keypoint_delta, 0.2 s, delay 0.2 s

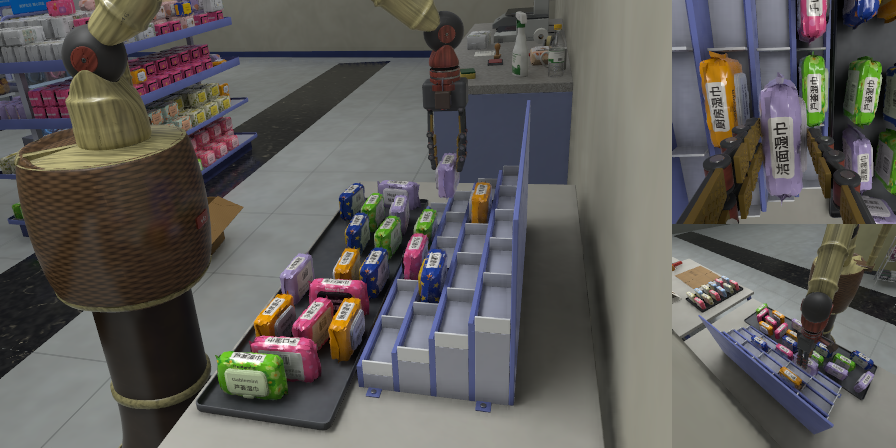R 209 441 1309, 1 100 0, -96 0 30, 44. Base. Camera 678, -4 40 92, 100 10 0

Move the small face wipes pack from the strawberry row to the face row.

R458498407495500501504500498 B500500500
